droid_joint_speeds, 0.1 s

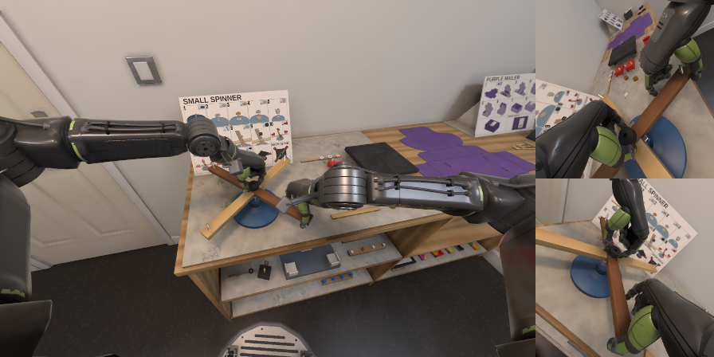R joints 87 40 -88 130 53 -78 71, 412 -59 100, 0 1 -100, 92 38 1, 50, tips 15 2 125, 15 91 126, 6 44 74, -10 40 66, -21 39 60. L joints 107 40 -109 108 88 -44 20, 486 69 123, 0 0 -100, -64 77 0, 13, tips 17 -27 124, 15 -68 125, 6 -43 67, -10 -40 60, -21 -40 54. Torso joints 382. Base. Head 3 44. Camera 105 4 516, 72 4 -69, 5 -100 0

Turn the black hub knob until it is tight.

[-0.01, 0.00, -0.01, 0.00, -0.01, 0.01, 0.00, 0.48, 0.000, 0.000, 0.000, 0.000, 0.000, 0.000, 0.000, 0.000, 0.000, 0.000, 0.000, 0.000, 0.000, 0.000, 0.000, -0.83, 0.00, 1.04, -0.55, 0.79, -0.75, -2.13, 1.00, 0.000, 0.000, 0.000, 0.000, 0.000, 0.000, 0.000, 0.000, 0.000, 0.000, 0.000, 0.000, 0.000, 0.000, 0.000, 0.004, 0.000, 0.000, 0.00, 0.00, 0.00]
